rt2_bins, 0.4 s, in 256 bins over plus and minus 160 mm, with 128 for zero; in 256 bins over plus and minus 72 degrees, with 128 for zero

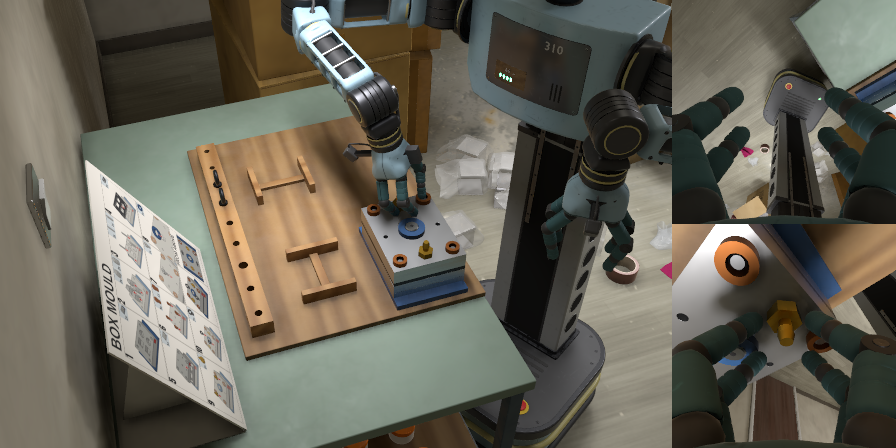R 382 -70 113, -15 25 -96, -94 -35 6, 31, tips 18 -23 131, 19 24 131, -19 23 131, -19 -23 131. L 420 279 246, -1 0 -100, 39 -92 0, 61, tips 19 39 131, 19 -39 131, -19 -38 131, -19 38 131. Base. Camera 1219 568 1037, -52 -51 -68, -68 73 -4

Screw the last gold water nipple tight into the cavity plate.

0 122 119 128 128 128 211 184 128 128 128 128 128 128 128 128 128 128 128 128 128 128 128 128 128 128 115 128 128 128 128 128 128 128 128 128 128 128 128 128 128 128
